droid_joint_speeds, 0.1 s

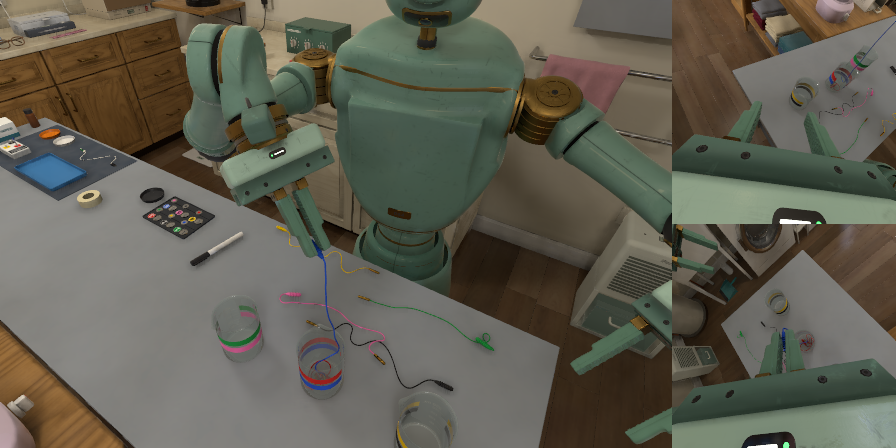R joints 99 13 -44 77 -142 116 -33, 623 -11 296, 26 55 -79, 80 -58 -14, 7. L joints 74 54 -30 86 -114 94 -59, 637 320 216, 47 -60 -64, -78 -62 1, 60. Torso joints 209. Camera 905 130 593, -70 -28 -65, -38 93 0

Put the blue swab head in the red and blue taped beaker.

[-0.33, 0.04, -0.28, 0.09, -0.02, -0.29, -0.19, 1.00, 0.00, 0.00, 0.00, -0.01, 0.00, 0.00, 0.00, 0.45, 0.000]
